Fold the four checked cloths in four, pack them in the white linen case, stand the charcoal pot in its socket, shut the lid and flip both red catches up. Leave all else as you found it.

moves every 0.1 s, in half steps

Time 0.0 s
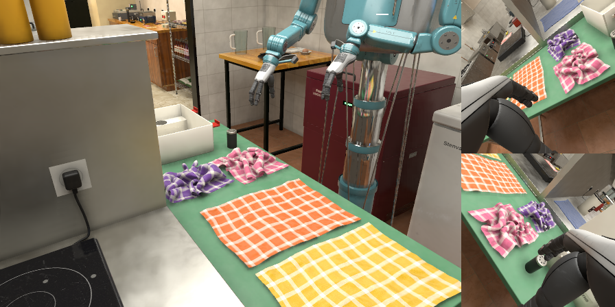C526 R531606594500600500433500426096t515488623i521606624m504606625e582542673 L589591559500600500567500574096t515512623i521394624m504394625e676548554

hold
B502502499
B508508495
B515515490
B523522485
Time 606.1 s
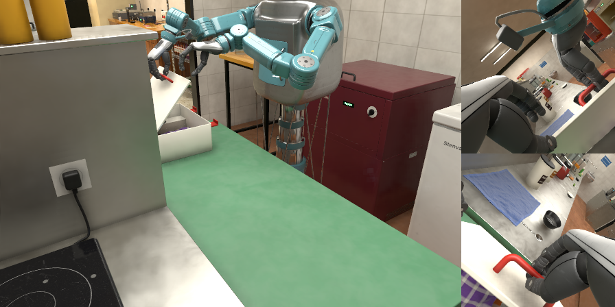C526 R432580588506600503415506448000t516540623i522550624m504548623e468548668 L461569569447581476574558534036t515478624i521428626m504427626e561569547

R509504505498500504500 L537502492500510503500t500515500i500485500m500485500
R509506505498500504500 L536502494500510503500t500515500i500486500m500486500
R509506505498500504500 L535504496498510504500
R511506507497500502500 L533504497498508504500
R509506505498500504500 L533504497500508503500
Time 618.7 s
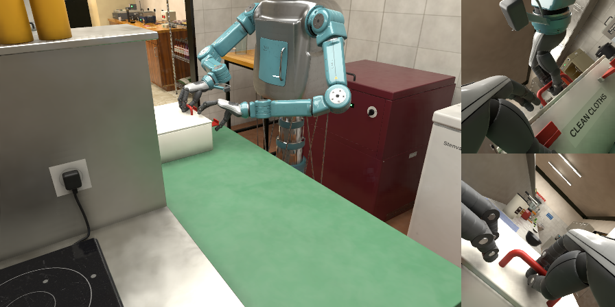C526 R450616598457586473426449455000t515545622i522552626m504548625e471583694 L474624586424564502564576498084t515503624i521404626m504404626e595600565

Le493500498
hold
hold
Lt500498501
L499498498
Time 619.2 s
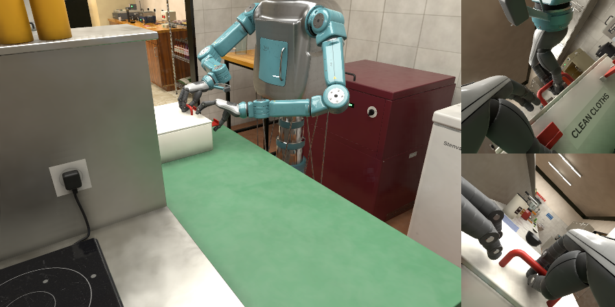C526 R450616598457586473427449455000t515545622i521553626m504548625e471583694 L474623586424565502564576498085t515504624i521404626m504404626e594600565

L499494498
L497490500t500497500
L497488500t500496500
L497488500498502501500
L499490498t499497500
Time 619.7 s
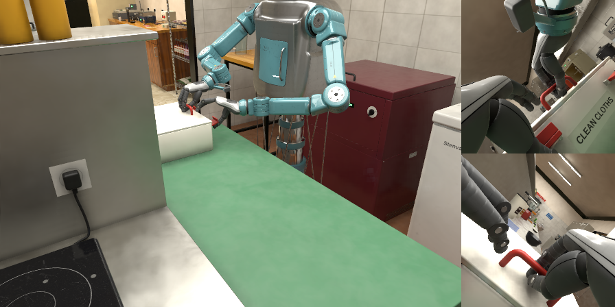C526 R450616598457586473427449455000t515545622i521553626m504548625e471583694 L474621586423564502564577497082t516502624i521404626m504404626e594598563

L499490498
L497490500t499499500
L497488500t499500500
L499488498t499501500
L499490498
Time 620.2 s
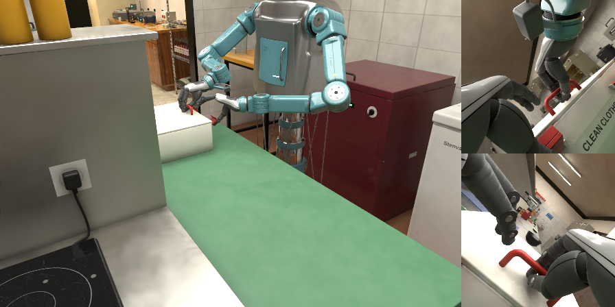C526 R450616598457586473427449455000t515545622i521553626m504548625e471583694 L474617586423564502564577497082t515501624i521404626m504404626e593596560

L496490498t500501500
L496490498
L496490498
L495490497
L493490495
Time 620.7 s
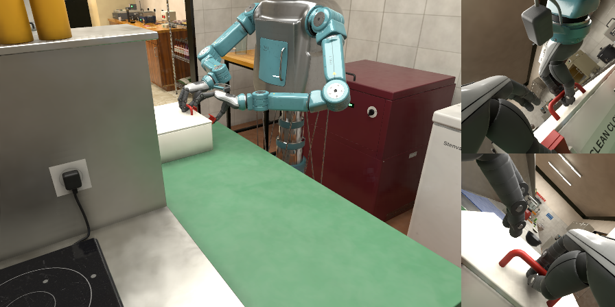C526 R450616598457586473427449455000t515545622i521553626m504548625e471583694 L473614585423564502564577497083t515503624i521404626m504404626e592594558

L493490495t500501500
L492492496
L492492496
Lt500499501
hold
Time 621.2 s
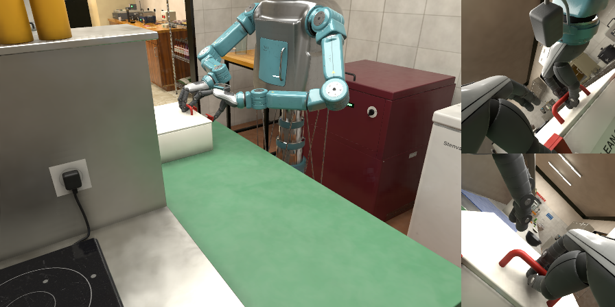C526 R450616598457586473427449455000t515545622i521553626m504548625e471583694 L471613585423564502564577497085t515504625i521404626m504404626e591593556

Lt500498500
Lt500498500
Lt500498500
hold
Lt500498500
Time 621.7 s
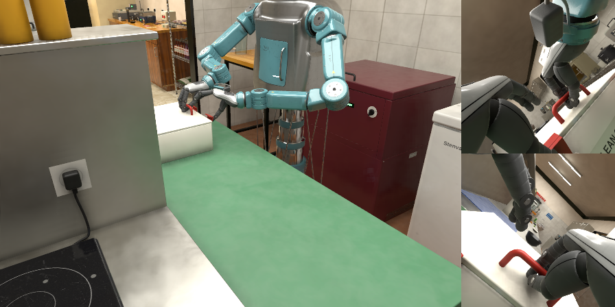C526 R450616598457586473427449455000t515545622i521553626m504548625e471583694 L471613585423564502564577497084t515503625i521404626m504404626e591593556

L499500498
L496496498
L493494495
L491494495502500499500
L491496495
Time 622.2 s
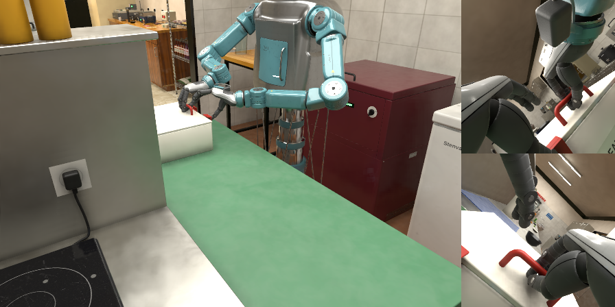C526 R450616598457586473427449455000t515545622i521553626m504548625e471583694 L470611584423564503564577498083t515502624i521404626m504404626e590592555

L492498496
L493498495
L491498495
L489500493
L489500493
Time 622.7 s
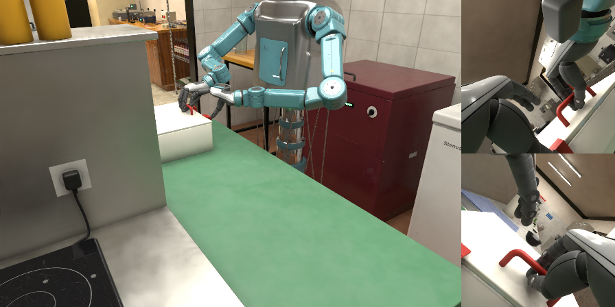C526 R450616598457586473427449455000t515545622i521553626m504548625e471583694 L469611583424565503565576498086t517505624i521404626m504404626e588591555

L488500491
L485500491t497495501
L485500491t496494501
Lt495493501
Rm500497499 Lt494491501
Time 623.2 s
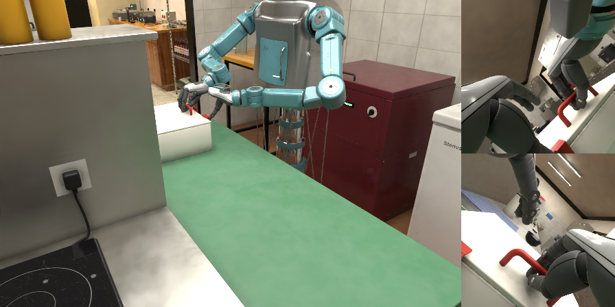C526 R450616598457586473427449455000t515546622i521553626m504549625e471583694 L467611582424565503565576498088t518507624i521404626m504404626e587590554

Lt494490501
Lt493490501
Lt493489501
R501516502
R501518502 Lt494489501
R501520502 Lt494489501
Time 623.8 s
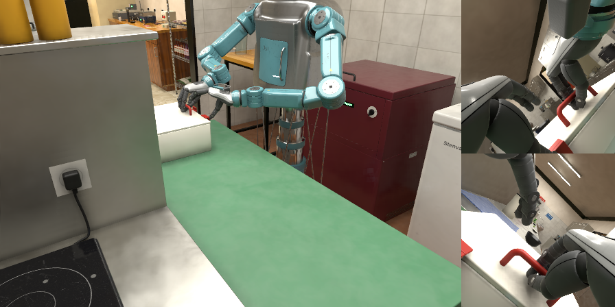C526 R450616598456586473427449455000t515546622i521553626m504549625e471583694 L467611582424565503565576498086t516505624i521404626m504404626e587590554

R501522502 Lt494488501
Lt494488501
hold
Lt494488502
Lt494487502
hold
Lt494487501
L489498493
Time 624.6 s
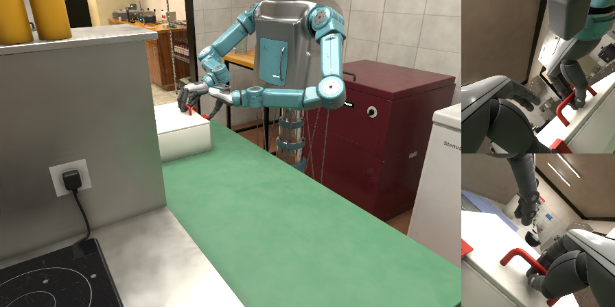C526 R449616598456586473427448455000t515546622i521554626m504549625e471583694 L468611582424565503565576498084t515503625i521404626m504404626e587590554

L488498491
L488496491
L488496491t494487500
L487496493
L485496491
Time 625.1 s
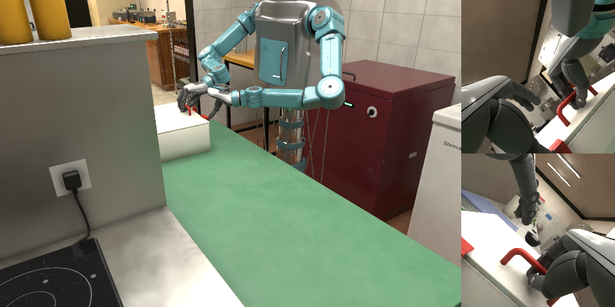C526 R449616598456586473427448455000t515546621i521554626m504550625e471583694 L467611582425565503565576499085t515504624i521404626m504404626e586590554

L487494490
L488494491498500504500
L487494493t494485501
L487494493
hold
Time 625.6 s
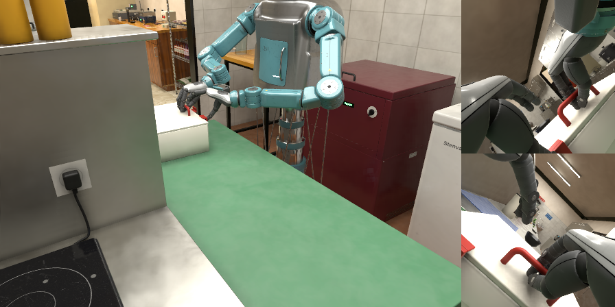C526 R449616598456586473427448456000t515546621i521555627m504550626e471583694 L466611581424565504565576499085t515505624i521404626m504404626e585590554

Lt495484501
hold
Lt495483502
hold
L495494497t495482502e499498498
L500494500t495482501
L498492501
L497490502
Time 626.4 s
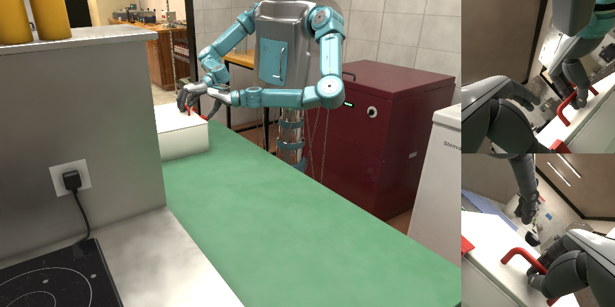C526 R449616598456586473427448456000t515546621i521555627m504550626e471583694 L466611581424565503565576499082t514502625i521404626m504404626e586590553

L492486503
L489484506
L489486506t498486501
hold
Lt499486501
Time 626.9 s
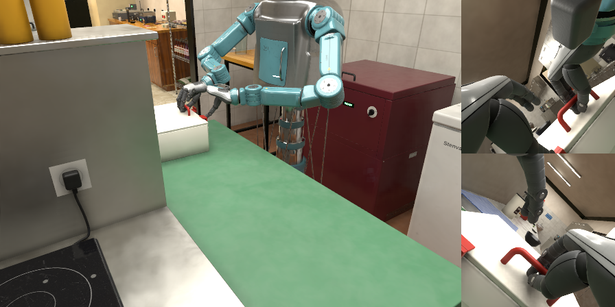C526 R449616598456586473427448456000t515546621i521555627m504550626e471583694 L466609583424565503565576498083t512502624i521404626m504404626e585589553

Lt500486501
hold
R508522504 Lt501487501
R508524504
R509526505 Lt502487501
R509528505
R509530505
R509532505 Lt501488501
R509534505 Lt501488501
R509536505 Lt501489501
R509538505 Lt501489501
hold
Lt501490501
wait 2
L492498499
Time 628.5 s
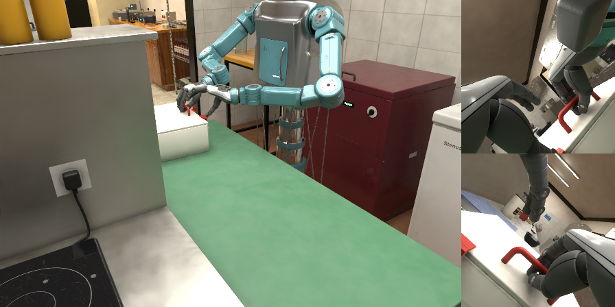C526 R449616598455585472427447456000t515547621i521557627m504552626e472584694 L466609583424565503565576498082t516501625i521404626m504404626e585589553

L490498497t500491501
R509538505 L489498499
L488500497
L486500496
L485502497t499490501
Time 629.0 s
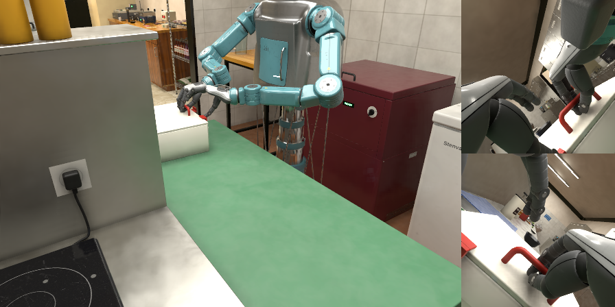C526 R449616598455585472427447456000t515547621i521557627m504552626e472584694 L465608582424565503565576498083t516502624i521404626m504404626e584588553

L485502497
L485502497
L483502495
L483504495t498490501
L483504495
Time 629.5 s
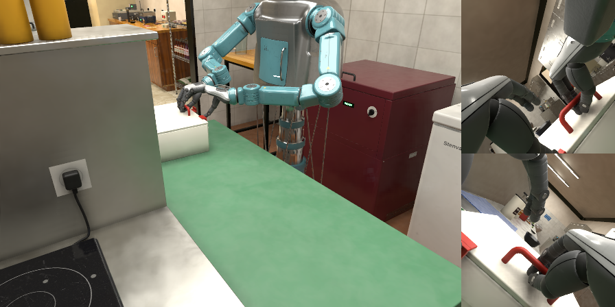C526 R449616598455585472427447456000t516547621i521557627m504552626e472584694 L464609582425566503566575498085t517504624i521404626m504404626e583588552

Lt497489501
L483504495t496489501
Lt496488501
L485504497
Rt500497501 Lt495487502
R507532505t500494502i500492498m500497499 L492504499
R505526503t500486503i500502499m500507500 L500502500t494487502
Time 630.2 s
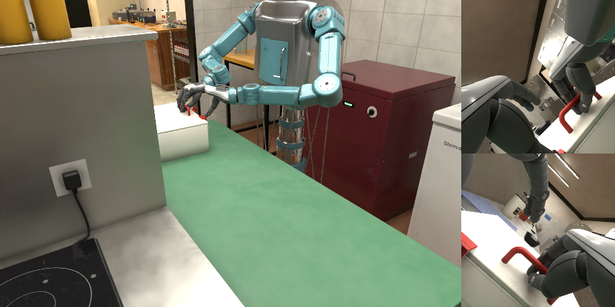C526 R449616598455585473427448456000t516547621i521558627m504552626e472584694 L465609582425566503566575498084t516503624i521404626m504404626e583588552

R505520503t500479503i500510499m500511500 L506502501
R504512502t499477504i500509498m500517501 L510500503
R500502500502500499500t499471506i500509499m500513500 L515498503t496492500
R500498500t499469505i500504499m500506499 L518496504t497495500
R500500500t499469505i500501500m500500499 L512500503t499499500
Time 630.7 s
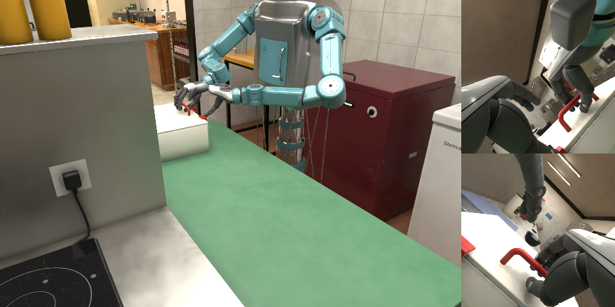C526 R449615598456586473427449456017t516538621i521569625m504569625e471583694 L468608583424565503565576498073t511493625i521404626m504404626e587589553

R501508502t499471504m500499500 Lt503508499
Rt498473503 Lt504509499
Rt498473503 L500502500t503508499
Rt498473503
Rt498473502
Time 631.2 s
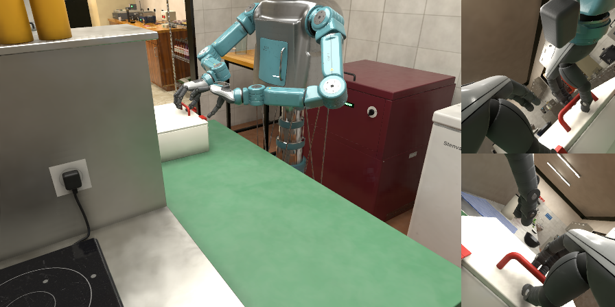C526 R449614598456586473427449456025t516529623i521568625m504568625e471583694 L469608583423564503564577498082t515502624i521404626m504404626e588590553

Rt498473502
Rt498473502
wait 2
Rt499473501
hold
L497504500
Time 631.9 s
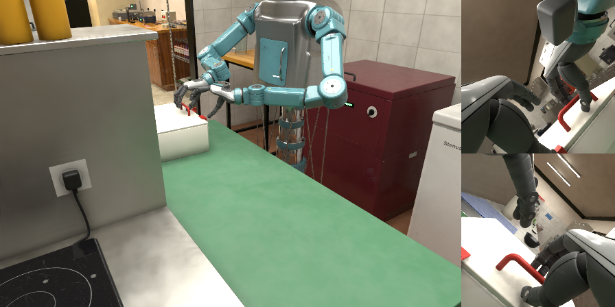C526 R449613598457586473427449456027t515527624i521568625m504568625e471583694 L469608583423564503564577498083t515502624i521404626m504404626e588590553

Rt498472501
hold
L499500498
Rt498472500
R502516503t499466499i500505500m500505500e498498501 L502498499t500496500i500503500m500504500
R505496506t499459496i500511500m500511500e494490502 L509492498t500490500i500509500m500509500
R507474509503498500500t500452493i500515500m500515500e489488509 L514484499t500488500i500510500m500511500
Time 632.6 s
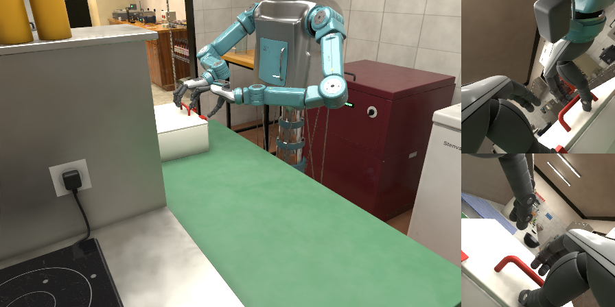C526 R450611598457586473426449456043t515516625i522574626m504573625e470581694 L470608583423564503564577498075t515498625i521408626m504408626e589589553

R514460517500494503500t500454489i500517500m500517500e486486518 L513476500500496497500t500489500i500510500m500511500
R514454524497490505500t501480495i500517500m500517500e482486529 L507470502499494496500t500489500i500510500m500512500
R513460533497488505500t501510504m500512500 L501470502498494494500t500490500i500511500m500513500
R513476539496486508500t500521507 L501478502499494493500t500491500i500512500m500512500
R512490544493482511500t499518505 L497484502501492492500t500492500i500506500m500506500
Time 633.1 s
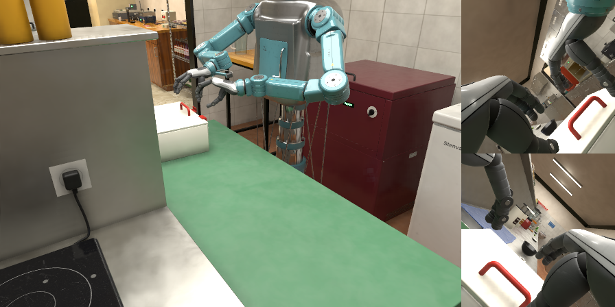C526 R453602605456584468433445450093t516488623i522595626m504595626e466578703 L472601583426567499567574501040t515481625i521426626m504427626e587583548

R511500550490478510500 L492490506501490492500t500497500i500505500m500503500
R511504555489476509500 L487492510501488492500t500497500
R509504557490476510500 L486494511499490493500t500498499i500504499m500502499e466496502
R509506557490476510500 L484494512499490493500t500498500i500501500m500501500e462496504
R508508552489476509500 L483496514501488492500
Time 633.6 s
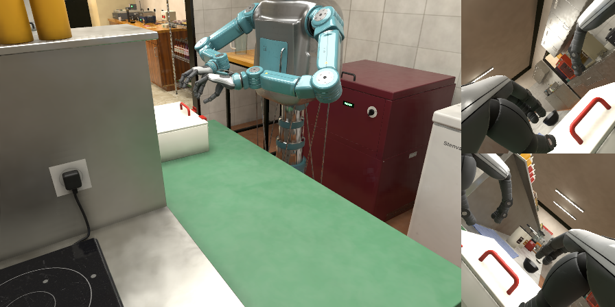C526 R456602619457576451450435443084t515497625i522596626m504596626e466576726 L469599585431572493572569508030t515476624i521432625m504431625e579582548

R507512548491478507500 L481498515503486490500i500499500
R507522545492480506500e518486565 L478500517501484489500
R508536542491482505500e522492557 L476502521503482488500
R507548541491484505500e526500549 L475502523503480488500
R504556538492484503500 L473504524503480488500
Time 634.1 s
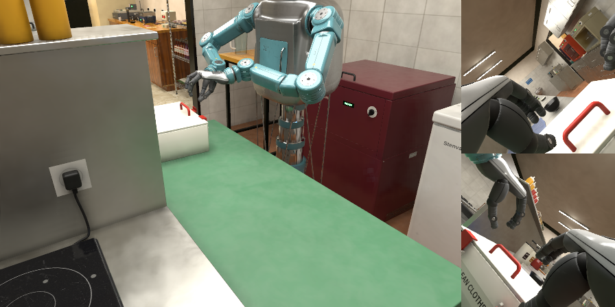C526 R458609630463569438464427441084t515497625i522596626m504596626e471574743 L463599590441579485577561521030t515476625i521431625m504431626e566584554

R503556526494486505500 L470506524503482488500
R501552512495488504500 L469510522503482488500
R497546492497492502500 L471516518504482489500
R491538469498496501500 L470530514504484489500
R489530460 L472534509504486492500
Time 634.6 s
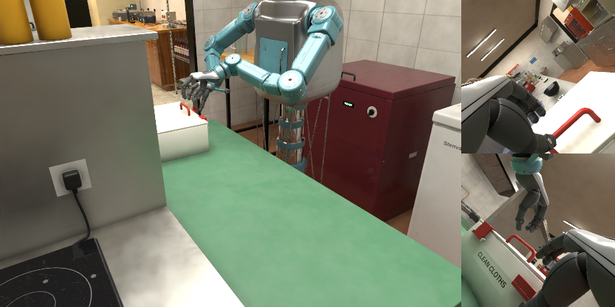C526 R458622631467565432472424441084t515497625i522596626m504596626e475579743 L456604595453586479578551535030t515476625i521431625m504431626e553587566

R493514475 L484522505
hold
hold
hold
R497500492 L499506498
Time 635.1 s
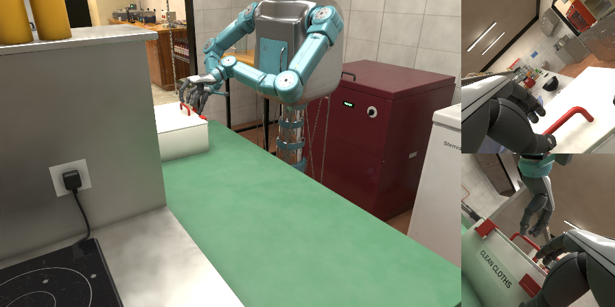C526 R457624627467565432472424441084t515497625i522596626m504596626e475581740 L454606595455587478578550538030t515476625i521431625m504431626e551588569

R492502486497500500500 L498510497
R490500485 L496512495e498496497
R489500486 L495512497
R489500486 L496514498
R487500487 L496516498
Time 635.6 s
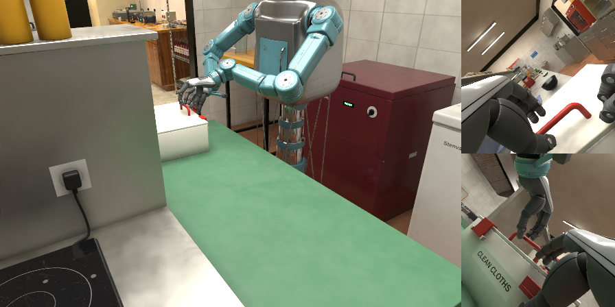C526 R455624624467564431472424442084t515497625i522596626m504596626e474582737 L453609595455587478578550538030t515476625i521431625m504431626e551588569

R487500487e492498486 L495516497499500498500
R487498487e492496486 L495514497
R491500492e495498491 L496510498
hold
hold
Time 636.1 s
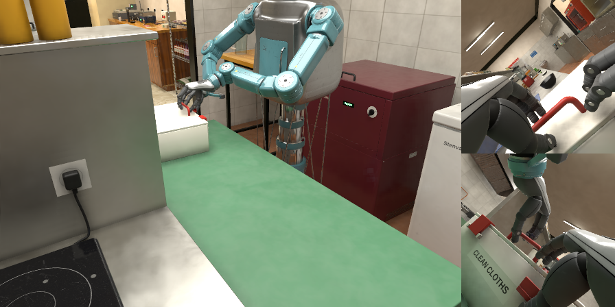C526 R452624621467564431472424442084t515497625i522596626m504596626e473582735 L452613594456587478578550538030t515476625i521431625m504431626e551588569

hold
R500500500
hold
hold
Rt500501499 L501498502
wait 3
Rt500499501
Lt500496500i500503500m500504500
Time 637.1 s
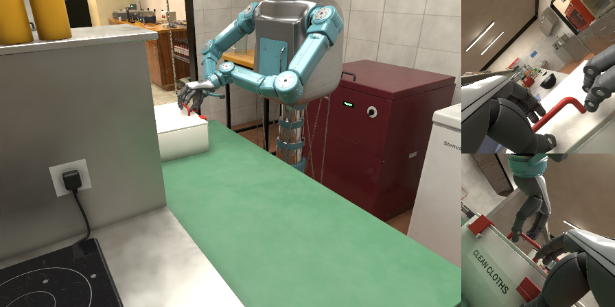C526 R452624621467564431472424442083t515497624i522596626m504596626e473582735 L452612594456587478578550538030t515476625i521431625m504431626e551588569

Lt500494500i500505500m500506500
Li500505500m500506499
Rt500501500 Lt500495500i500505500m500506499
Lt500495500i500505500m500506500
Lt500495500i500505500m500505500
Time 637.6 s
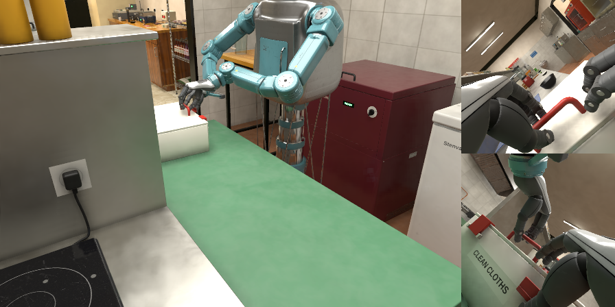C526 R452624621467564431472424442084t515497625i522596626m504596626e473582735 L452612594456587478578550538014t515468625i521438625m504440625e551588569

Lt500495500i500505500m500505500
Lt500495500i500505500m500505500
Lt500495500i500506500m500501500
Lt500495500
Rt500501499 L500506500t500494499i500500499m500499499
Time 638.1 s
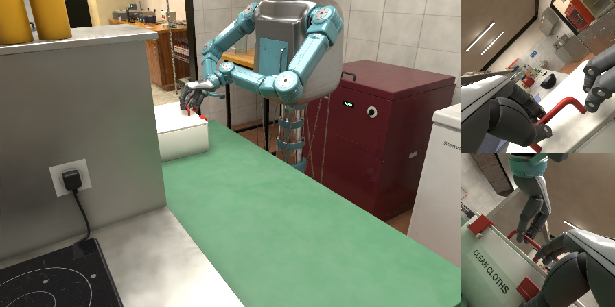C526 R452624621467564431472424442084t515497625i522596626m504596626e473582735 L452612594456587478578550538003t515462625i522444626m504443626e551588569

L500512500t500493497i499507497m500505498
L500514500t501486494i499512495m500507497
Rt500499501 L500514500t502483492i499516494m500508497
Rt500499501 L503516500
L504516502i498513495
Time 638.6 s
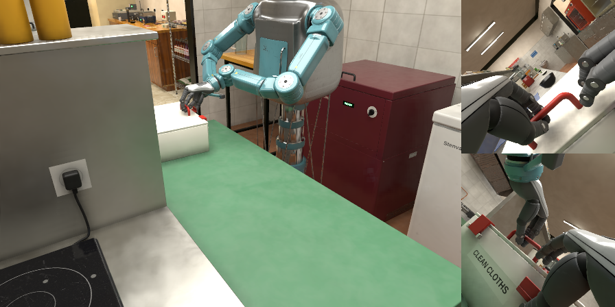C526 R452624621467564431472424442084t515497625i522596626m504596626e473582735 L452615594455587477578550538000t515454622i523446625m504449623e552589570

L502518503
L502518503
L504516502
L504520502
L504522502
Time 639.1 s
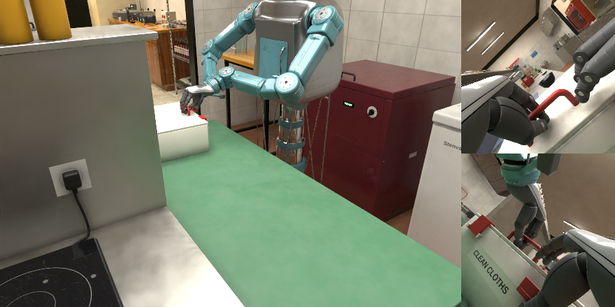C526 R452623621467564431472424442084t515497625i522596626m504596626e473582735 L451617594455586478577551538000t515451621i522445626m504449623e552590571

L504524502
L504526502
hold
L504528502
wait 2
R497498500
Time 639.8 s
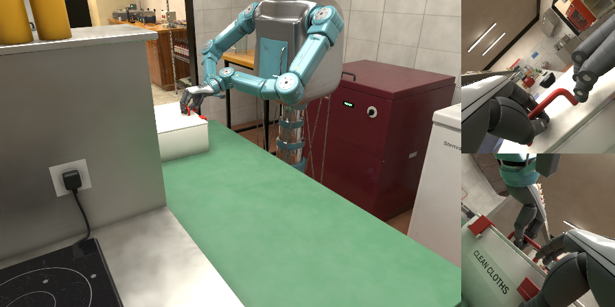C526 R452623621467564431472423442084t515497625i522596626m504596626e473582735 L451617594454586477577551538000t515450620i522444626m504449623e552590571

R497494500
R497490500
R497488500
R497486500
R497488500
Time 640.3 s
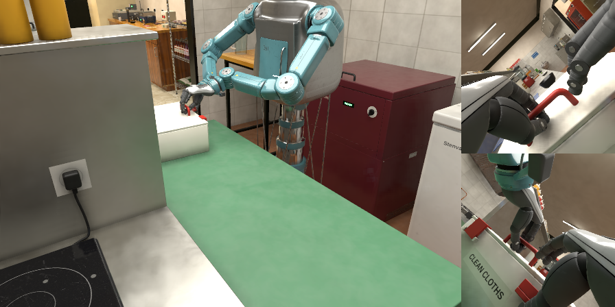C526 R452620621467564431472423442084t515497625i522596626m504596626e472581735 L451617594454586477577551538000t515450620i522444626m504449623e552590571

R497488500
R497490500
R497490500t499501500
R497488500t499501499
R498488497
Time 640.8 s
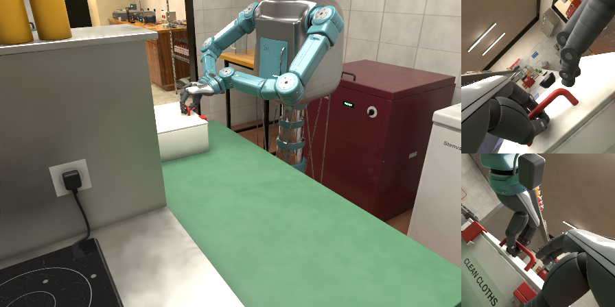C526 R452617621467564431472423442083t515497624i522596626m504596626e472580736 L451617594454586477577551538000t515450620i522444626m504449623e552590571

R498488497
R496490498
R494490499
R496490498
R495490497t500501501
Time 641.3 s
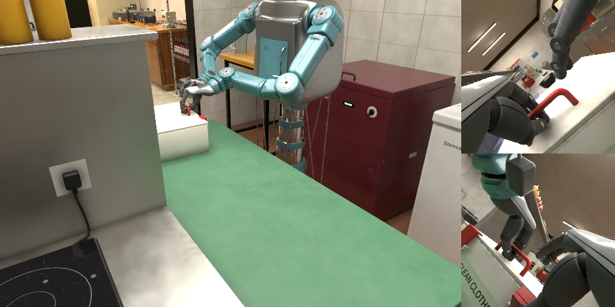C526 R451614621467564431472424442084t515497624i522596626m504596626e471578737 L451617594454586477577551538000t515450620i522444626m504449623e552590571

R493490495
R492490496
R492490496
R493492495
R493492495
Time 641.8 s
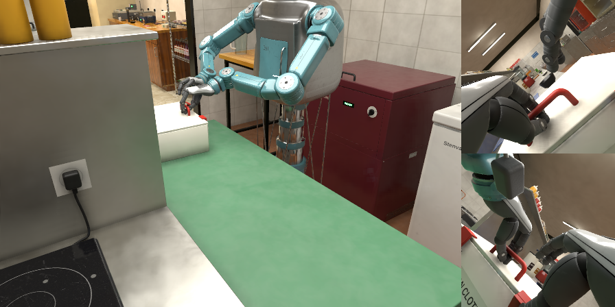C526 R450612620467564431472424442084t515497624i522596626m504596626e470577736 L451617594454586477577551538000t515450620i522444626m504449623e552590571

R492492496
R492492496t501501500
R491492495
R492494496
hold
